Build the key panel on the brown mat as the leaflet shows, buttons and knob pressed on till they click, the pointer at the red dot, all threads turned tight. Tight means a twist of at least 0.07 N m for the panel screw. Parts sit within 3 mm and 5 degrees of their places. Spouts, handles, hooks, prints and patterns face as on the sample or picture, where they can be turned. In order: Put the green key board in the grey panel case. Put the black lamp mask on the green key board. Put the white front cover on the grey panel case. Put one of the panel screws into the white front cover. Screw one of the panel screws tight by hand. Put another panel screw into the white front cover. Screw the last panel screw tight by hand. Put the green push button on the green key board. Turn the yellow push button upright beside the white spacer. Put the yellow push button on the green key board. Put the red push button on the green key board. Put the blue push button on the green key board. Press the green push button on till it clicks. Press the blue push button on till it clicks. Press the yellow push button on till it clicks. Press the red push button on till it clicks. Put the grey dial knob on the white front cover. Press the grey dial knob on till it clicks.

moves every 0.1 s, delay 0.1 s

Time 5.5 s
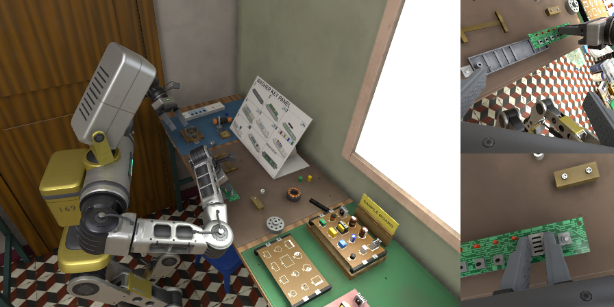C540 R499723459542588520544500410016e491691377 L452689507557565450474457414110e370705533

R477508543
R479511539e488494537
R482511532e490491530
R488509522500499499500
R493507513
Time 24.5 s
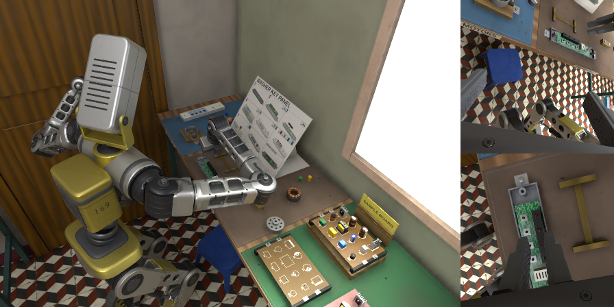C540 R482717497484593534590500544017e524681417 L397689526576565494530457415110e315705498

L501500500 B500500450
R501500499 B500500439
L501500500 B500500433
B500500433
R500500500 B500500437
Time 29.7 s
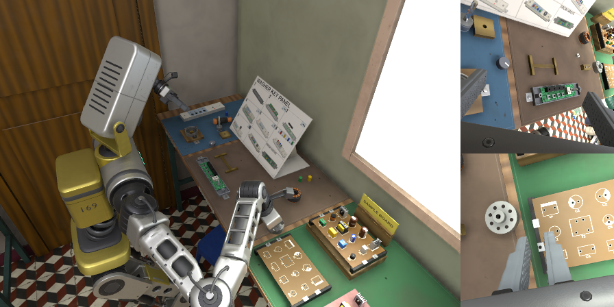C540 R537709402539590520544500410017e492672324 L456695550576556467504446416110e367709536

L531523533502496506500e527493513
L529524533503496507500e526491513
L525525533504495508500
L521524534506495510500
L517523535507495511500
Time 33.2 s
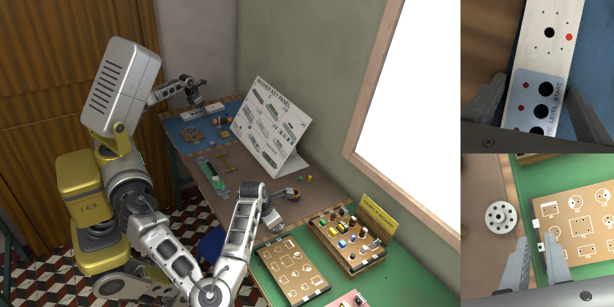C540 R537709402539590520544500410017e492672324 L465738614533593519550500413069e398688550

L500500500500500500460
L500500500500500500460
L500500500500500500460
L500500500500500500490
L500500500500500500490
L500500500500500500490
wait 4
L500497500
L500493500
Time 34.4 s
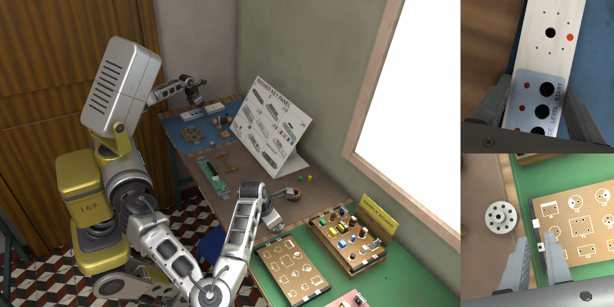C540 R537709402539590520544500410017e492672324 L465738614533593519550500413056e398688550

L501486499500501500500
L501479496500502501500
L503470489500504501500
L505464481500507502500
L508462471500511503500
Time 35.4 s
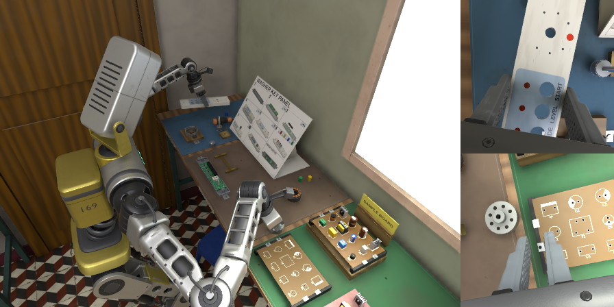C540 R537709402539590520544500410017e492672324 L471711592530595509523503403056e395681552

L516481448499521503500
L516484447498521502500
L515488447498521502500
L516492446498522501500
L516496445498522501500
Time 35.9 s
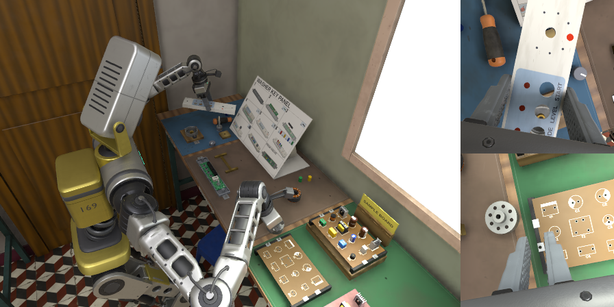C540 R537709402539590520544500410017e492672324 L479701565527596497485501401056e401680552

L516499445498522500500e516498498
L516503446498522499500e516501497
L515507446498522499500
R500500500 L516512447497521499500
L515515448497521498500
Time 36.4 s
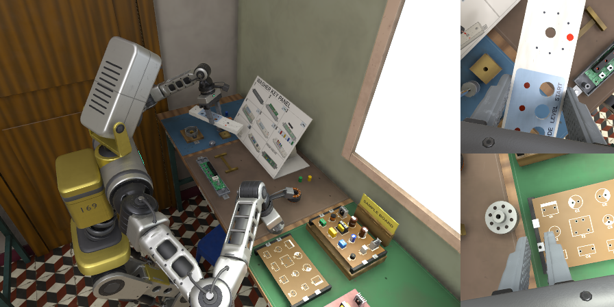C540 R537709402539590520544500410017e492672324 L487702536523596484447499415056e410682550

L514519449497520497500
L514523451498519497500
L514527454498518497500
L513531457497517497500
L510531464497514497500
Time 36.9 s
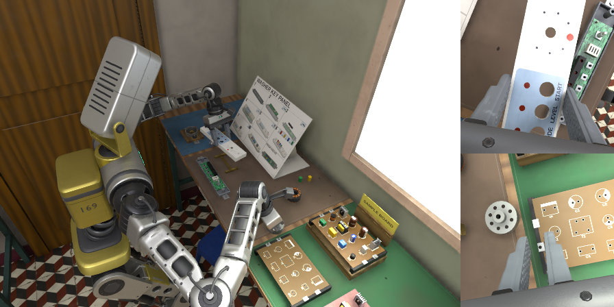C540 R537709402539590520544500410017e492672324 L494713509519594473420499440056e421689545

L508530472498511497500
L505523482499507498500
L503515491500503499500
L501506497500501499500
L500502499
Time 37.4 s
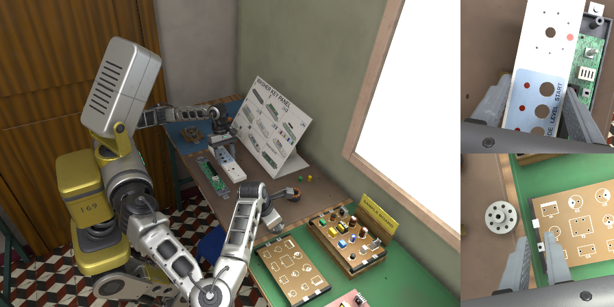C540 R537709402539590520544500410017e492672324 L498726496517593467411500455056e425696540

hold
hold
L494500497
L487501494500500501500
L480502490
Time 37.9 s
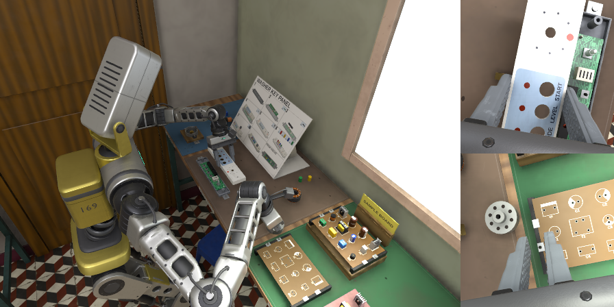C540 R537709402539590520544500410017e492672324 L496727495517593467411501455056e424697540

L475503488
L473504487
L475506488499500501500
L484509492
L493512496
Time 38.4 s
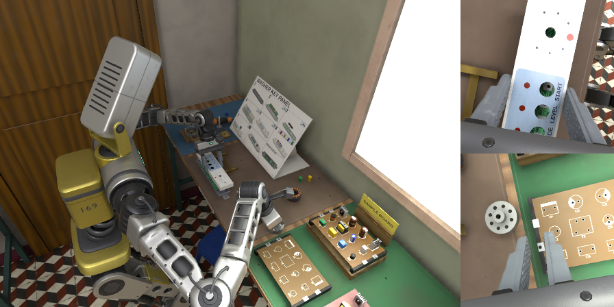C540 R537709402539590520544500410017e492672324 L484729489516593466411499455056e416699543

L498511499
L500509500
L500508500
L500507500
L500505501
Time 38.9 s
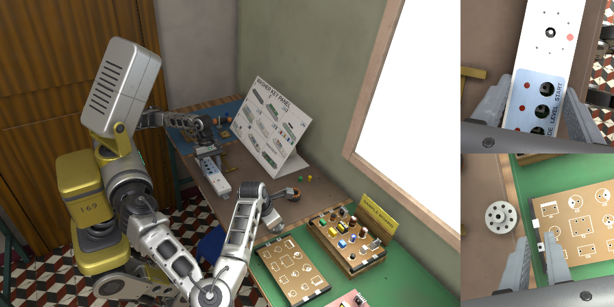C540 R537709402539590520544500410017e492672324 L483735488516593466411499455056e414701542

L500503501
L500502500
hold
hold
hold
L500500500500500499513
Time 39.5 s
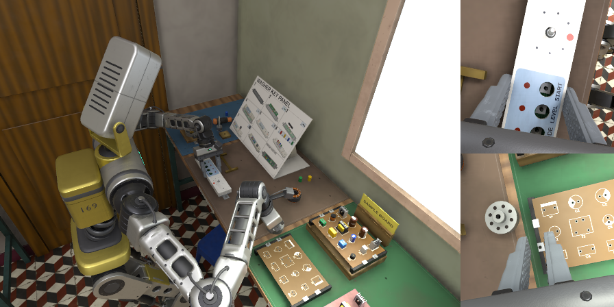C540 R537709402539590520544500410017e492672324 L483736488516593466411499455056e413702542

hold
hold
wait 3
L500497500
L500494500
L502489499500498501500
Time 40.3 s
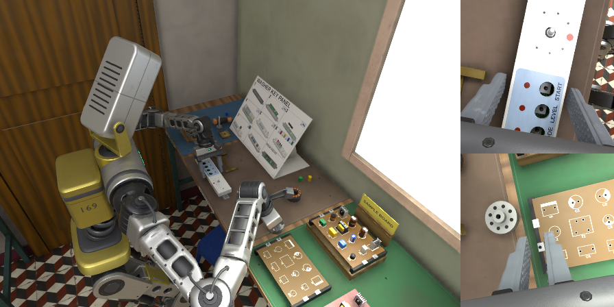C540 R537709402539590520544500410017e492672324 L483736488517593466411500455069e413702542

L505485496500495503500
L512481490501489506500
L519479485502482508500
L527481479502474511500
L532484475503468512489
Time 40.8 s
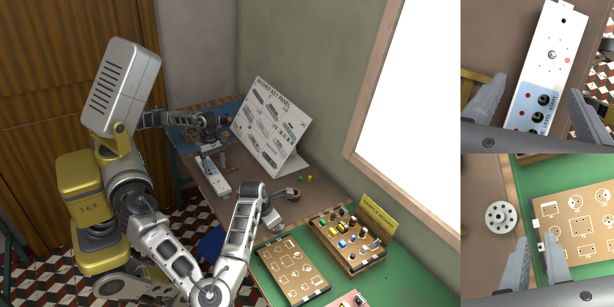C540 R537709402539590520544500410017e492672324 L488727485515594470419494442069e423699539

L535488472504464512500
L535491471504463512489e548481466
L535495471504462511500e544477464
L536498471505462510488e540473462
L536502471506462508500e536475457
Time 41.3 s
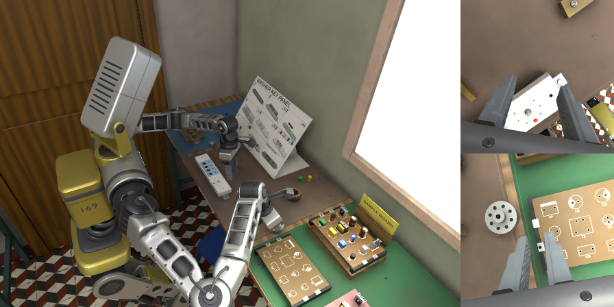C540 R537709402539590520544500410017e492672324 L505721470508598484472487405047e448691522

L536505472507462507493e530482451
L532509475506466505500
L526511479505472504500
L519509486503480502500
L511507492502488501500
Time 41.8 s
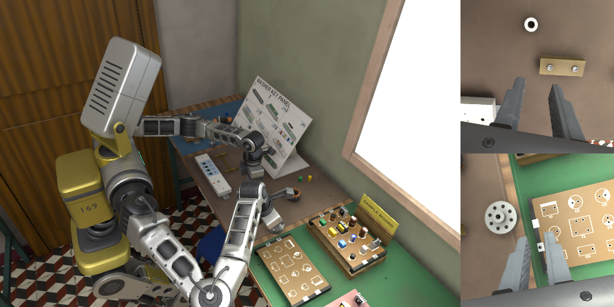C540 R537709402539590520544500410017e492672324 L522724456501600498535498406028e463681497

L505505497
L502502499
L500500500500500500500
L500500500
hold
L500501500500500500495
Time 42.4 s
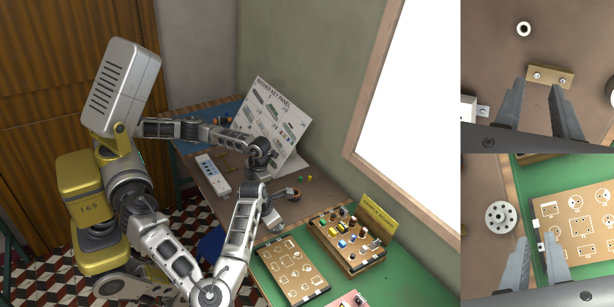C540 R537709402539590520544500410017e492672324 L525726454500600500545501411028e465680491

L500504500
L500508500500500500491
L500514500
L499517501
L499516501
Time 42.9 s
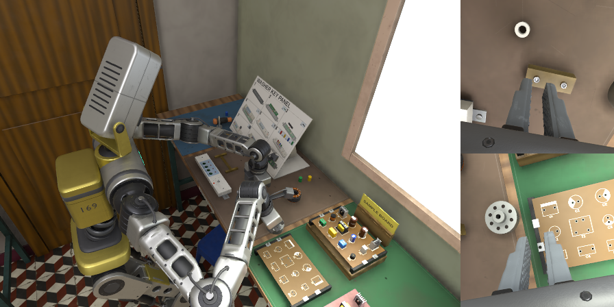C540 R537709402539590520544500410017e492672324 L525731454500600500545501411014e465682491

L500512500
L501509500
L500506500
hold
hold
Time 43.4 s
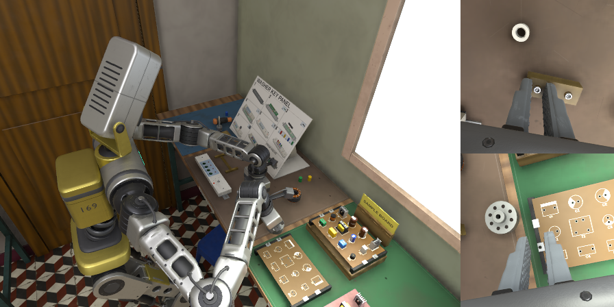C540 R537709402539590520544500410017e492672324 L525736454500600500545500411014e464685491

L500501500500500500486
hold
hold
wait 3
L500498500
L500495500
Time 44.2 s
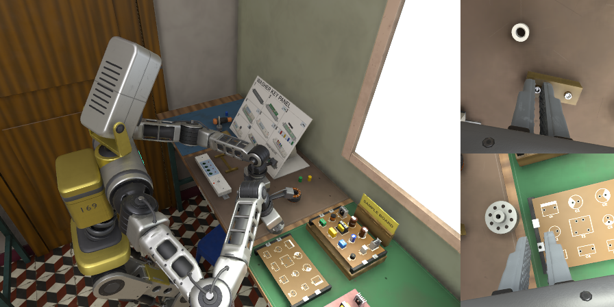C540 R537709402539590520544500410017e492672324 L525736454500600500545500411007e464685491

L498489502500499500500
L496484504500496500500
L490481511500490500500
L483480519500484500500
L476482527500478500500
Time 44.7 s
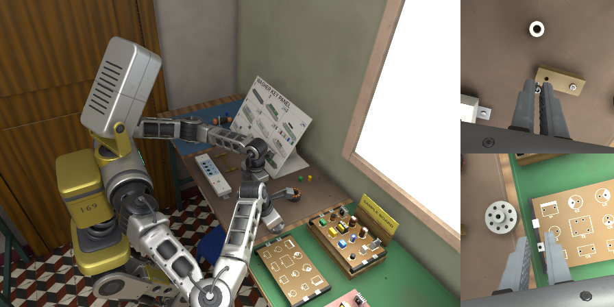C540 R537709402539590520544500410017e492672324 L522728457500600501554500416007e463683495

L470485532500472500500e483495546
L467489535500469501500e479486550
L465492536499468501500e475485549
L465495536499468501500e472487545
L465496536500468501500e469490541
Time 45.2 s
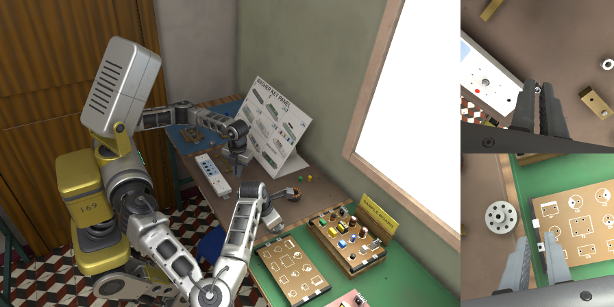C540 R537709402539590520544500410017e492672324 L506722475501600500589499454007e454680519

L465497536500468501500e467494537
L465499537500468501500e464499534
L465502537500467501500e461503531
L465504537500467501500
L466506536500468501500
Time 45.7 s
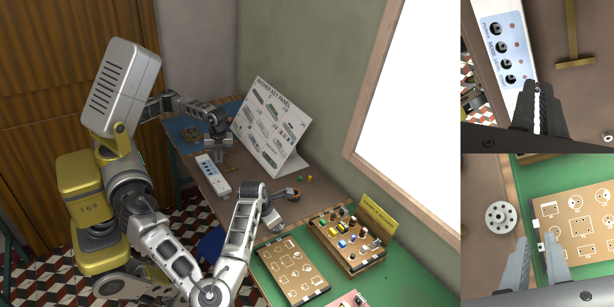C540 R537709402539590520544500410017e492672324 L488721494500600500599500512007e436678539

L467507535500469500500
L470509532500472500500
L474510527500476501500
L482509519500484501500
L490507511500491500500
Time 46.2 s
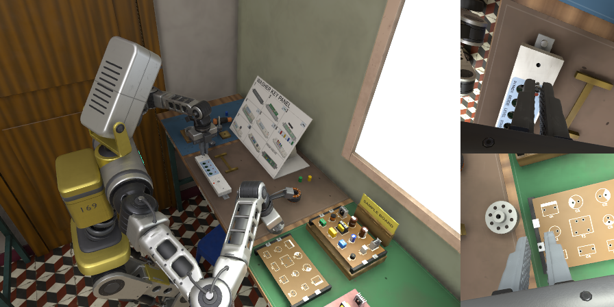C540 R537709402539590520544500410017e492672324 L472726511499600500581501558007e414679549

L496503505500496500500
L499501501500498500500
L500500500
hold
hold
L500502500
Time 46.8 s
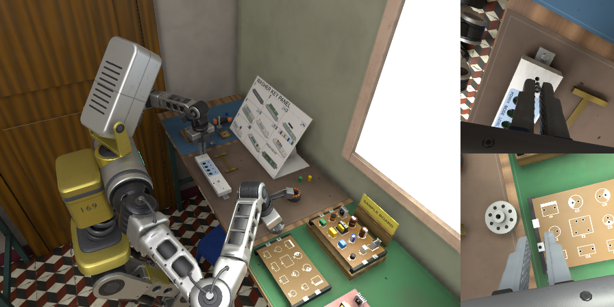C540 R537709402539590520544500410017e492672324 L471727513500600500578500563007e410680551

L500504500
L500506500
L500507500
L500507500
L500505500
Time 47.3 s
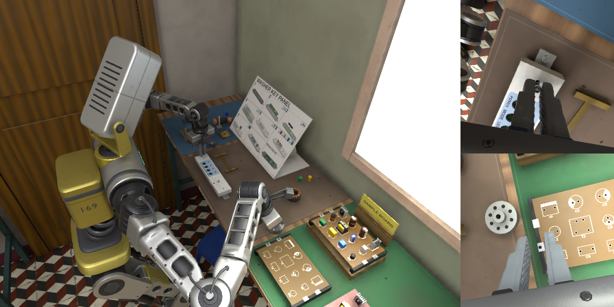C540 R537709402539590520544500410017e492672324 L471729513500600500578500563007e409681550

L500504500
L500503500
hold
hold
L500501500
L500502500
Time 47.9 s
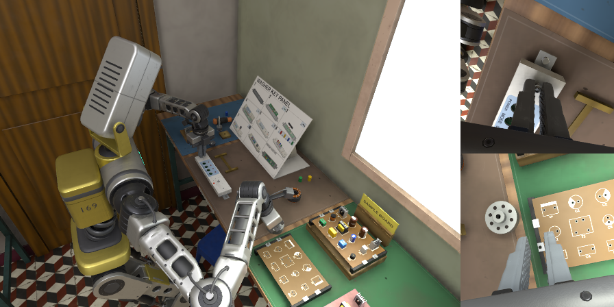C540 R537709402539590520544500410017e492672324 L471731513500600500578500563007e409681550

L500504500
L500504500
L500503500
L500503500
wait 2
L500503500500508500500
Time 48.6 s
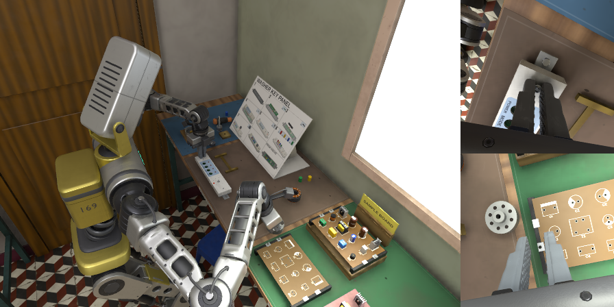C540 R537709402539590520544500410017e492672324 L471732513500600500578500563007e409682550

L500503500500519500500
L500503500500535500500
L500503500500549500500
L500503500500556500500
L500503500500557500500
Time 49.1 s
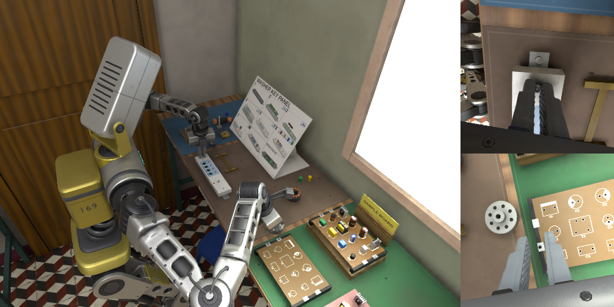C540 R537709402539590520544500410017e492672324 L471732513500600500598500521007e409681550

L500503500500557500500e500495501
L500503500500557500500
L500503500500558500500
L500503500500558500500
L500503500500558500500
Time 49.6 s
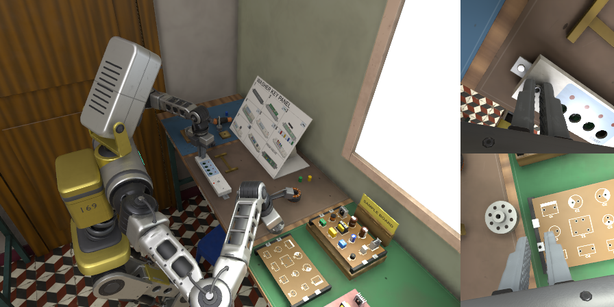C540 R537709402539590520544500410017e492672324 L470732513500600500568501427007e410680551

L500503500500557500500
L500503500500557500500
L501503500500558500500e500495501
L501503500500558500500
L500503500500557500500
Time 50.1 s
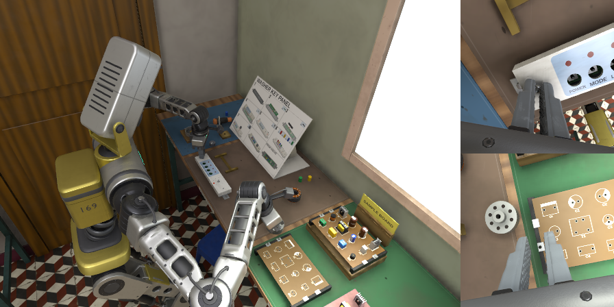C540 R537709402539590520544500410017e492672324 L470732513500600501472501404007e409678551

L500503500500557500500
L500503500500558500500
L501502500500558500500
L501502500500557500500
L500502500500557500500
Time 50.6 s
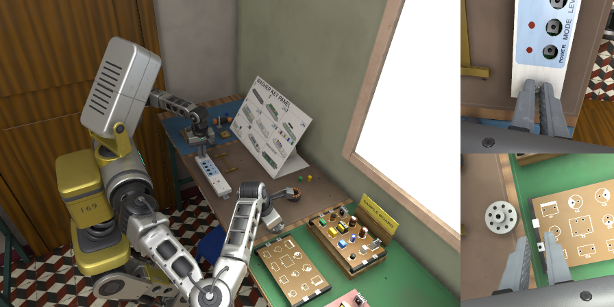C540 R537709402539590520544500410017e492672324 L471732513500600500403500475007e409677551

L500502500500558500500e501495500
L500502500500558501500
L500502500500557501500
L500502500500557500500
L500502500500558500500
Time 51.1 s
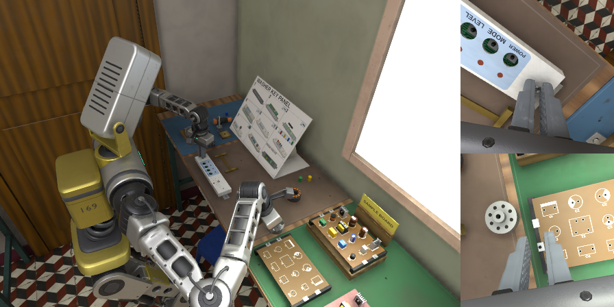C540 R537709402539590520544500410017e492672324 L471732513500600500429500571007e409676551

L500502500500558500500
L500502500500556500500
L500502500500546500500
L500502500500533500500
L500502500500518500500
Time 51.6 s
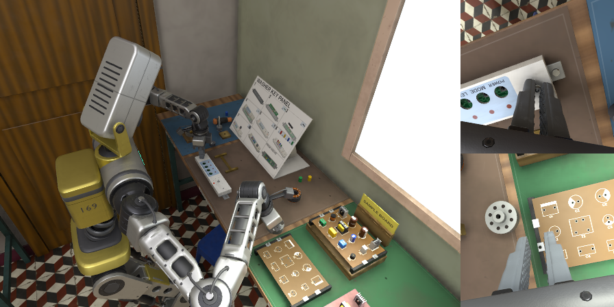C540 R537709402539590520544500410017e492672324 L471732513500600500519500598007e409675551

L500502500500507500500
hold
hold
L500501500500492500510e502498499
L500500500500482500508
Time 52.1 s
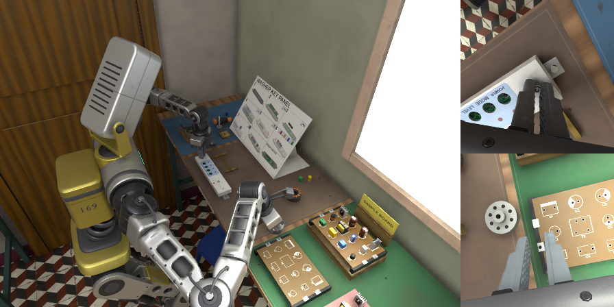C540 R537709402539590520544500410017e492672324 L471732513500600500534500594007e409675551

L500500500500466500500
L500500500500452500500
L500500500500445500500
L500500500500443500500e501498500
L500500500500443500500
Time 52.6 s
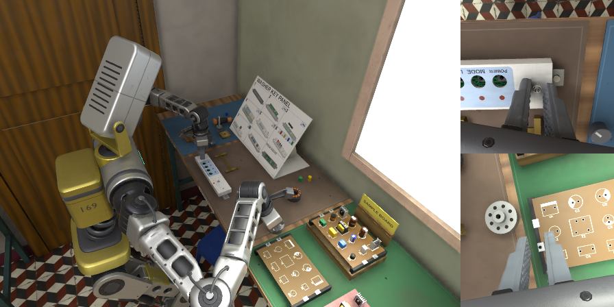C540 R537709402539590520544500410017e492672324 L471732513500600500469500595015e409676551

L501499500500443500500
L500500500500443500500
L500500500500443500500
L500500500500443500500
L500500500500443500500
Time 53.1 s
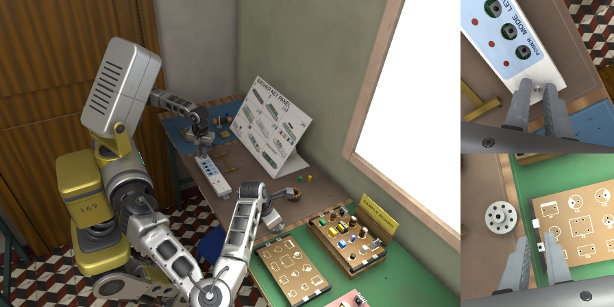C540 R537709402539590520544500410017e492672324 L471732513500600500402500521015e409676551

L500500500500443500500
L500500500500443499500
L500501500500443500500e500500500
L500500500500443500500
L501500500500443500500
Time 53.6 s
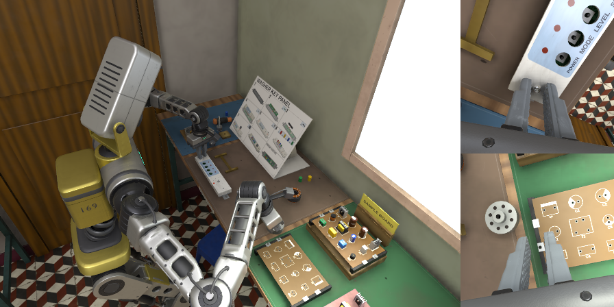C540 R537709402539590520544500410017e492672324 L470732513500600500432500427015e409678551

L500500500500443500500
L500500500500443500500
L499500500500444500500
L499500500500444500500e500499500
L500500500500443500500
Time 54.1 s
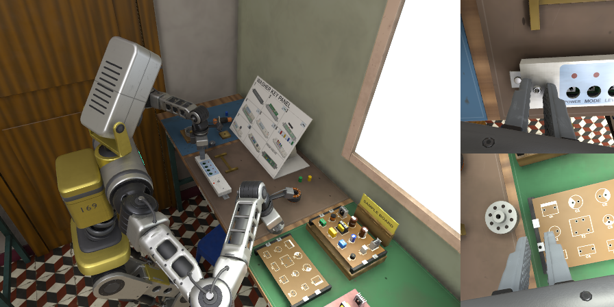C540 R537709402539590520544500410017e492672324 L471732513500600500528500404015e409679551

L500500500500443500500
L500500500500443500500
L500500500500443500500
L500500499500443500500
L500500500500443500500
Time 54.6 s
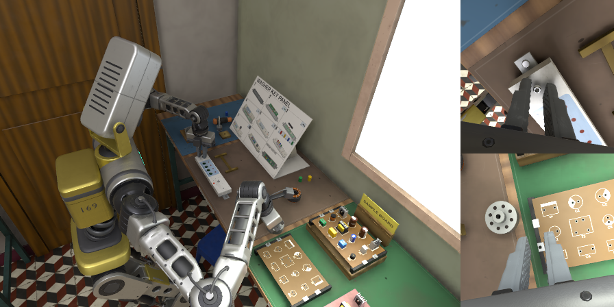C540 R537709402539590520544500410017e492672324 L471732513500600500597500476015e409680551

L500500500500445500500
L500500500500455501500e501500500
L500500500500467500500
L501500500500482500500
hold
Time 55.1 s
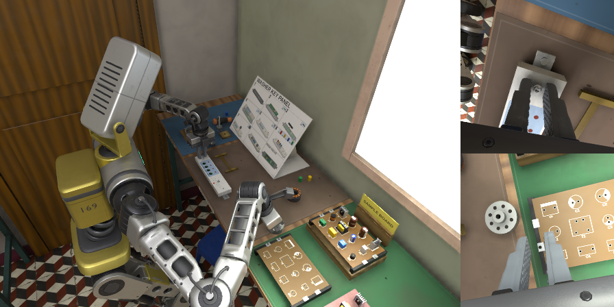C540 R537709402539590520544500410017e492672324 L471732513500600500581500558015e409681550

L500500500500499500500
hold
hold
L500500500500508500485
L500500500500519500500
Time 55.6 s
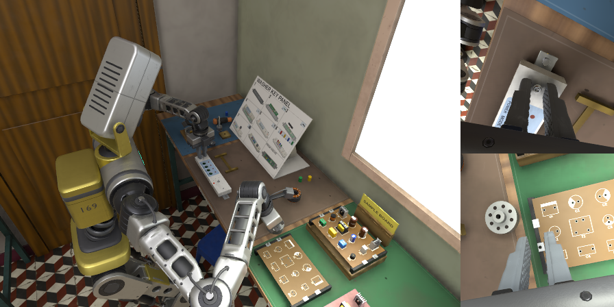C540 R537709402539590520544500410017e492672324 L471732513500600500578500563015e409681550

L500500500500535500500
L500500500500548500500
L500501500500555500500
L500501500500557500500
L500501500500557500500e501496500
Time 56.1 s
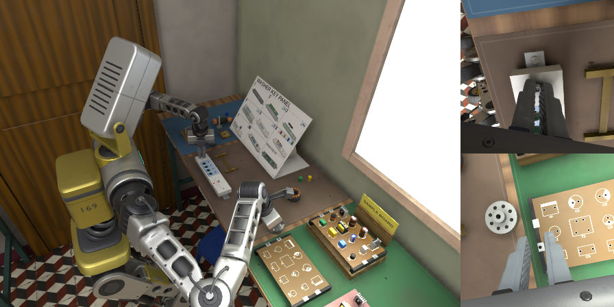C540 R537709402539590520544500410017e492672324 L471732513500600500600500501007e409681550

L500501500500557500500
L500501500500557500500
L501501500500557500500
L501501500500557500500
L501501500500557500500e500495501
